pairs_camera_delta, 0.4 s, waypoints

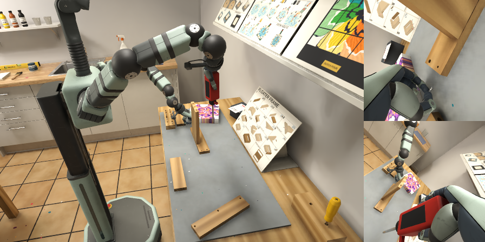R 103 -134 854, 9 81 58, 3 -59 81, 31, tips -8 17 100, 19 56 105, 5 64 105, -13 61 101. L 49 19 1463, 5 74 67, -100 6 1, 0, tips 15 -30 91, 16 -43 92, 5 -37 57, -8 -35 50. Base. Camera 816, -7 -85 -53

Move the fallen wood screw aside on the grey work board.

R: position x=+0 y=-1 z=+0 rotation rx=+0.0 ry=+0.0 rz=-0.1 grip=-15 thumb thumb_x=+25 thumb_y=+48 thumb_z=-23 index index_x=-2 index_y=-26 index_z=-13 middle middle_x=-1 middle_y=-21 middle_z=-9 ring ring_x=+3 ring_y=-9 ring_z=-3 | L: position x=+1 y=+13 z=+8 rotation rx=-0.2 ry=+0.7 rz=+0.0 grip=+1 thumb thumb_x=+0 thumb_y=-4 thumb_z=-2 index index_x=+0 index_y=+3 index_z=-1 middle middle_x=+0 middle_y=+0 middle_z=+0 ring ring_x=+0 ring_y=+0 ring_z=+0 | base forward=+0 left=+0 turn_left=+0.0
